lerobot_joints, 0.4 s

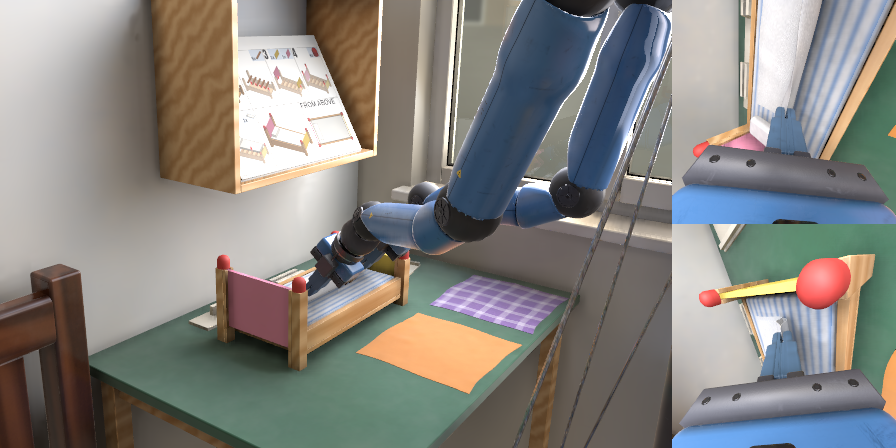R joints 4 6 78 1 -44 -92, 605 -250 852, 64 -3 -77, -77 3 -64, 2. L joints -33 21 56 -27 -45 134, 615 -47 852, 64 -3 -77, -77 3 -64, 2. Torso joints 789. Base. Camera -145 1046 1399, 52 -80 -29, -84 -55 2
{"right_j1.pos": 4.0, "right_j2.pos": 5.6, "right_j3.pos": 78.0, "right_j4.pos": 1.0, "right_j5.pos": -43.9, "right_j6.pos": -91.9, "right_grip.pos": 2, "left_j1.pos": -33.1, "left_j2.pos": 21.3, "left_j3.pos": 56.2, "left_j4.pos": -27.2, "left_j5.pos": -45.1, "left_j6.pos": 134.5, "left_grip.pos": 2, "t1.pos": 789.5, "forward.pos": 0.0, "left.pos": 0.0, "turn_left.pos": 0.0}

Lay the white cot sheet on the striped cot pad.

{"right_j1.pos": 4.0, "right_j2.pos": 3.2, "right_j3.pos": 78.6, "right_j4.pos": 1.0, "right_j5.pos": -42.1, "right_j6.pos": -91.9, "right_grip.pos": 4, "left_j1.pos": -34.2, "left_j2.pos": 18.9, "left_j3.pos": 57.6, "left_j4.pos": -28.4, "left_j5.pos": -44.6, "left_j6.pos": 136.5, "left_grip.pos": 0, "t1.pos": 789.5, "forward.pos": -0.1, "left.pos": 0.0, "turn_left.pos": 0.0}
